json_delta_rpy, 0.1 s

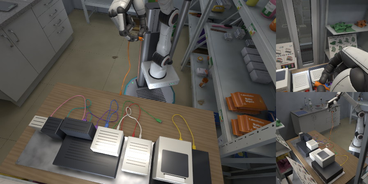R 418 -309 498, 45 28 -85, 52 -85 0, 0, tips 25 52 155, 27 77 157, 9 65 88, -14 62 79, -31 60 72. Base. Camera 854 -434 810, -54 18 -82, 24 97 5

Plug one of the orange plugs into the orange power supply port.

{}
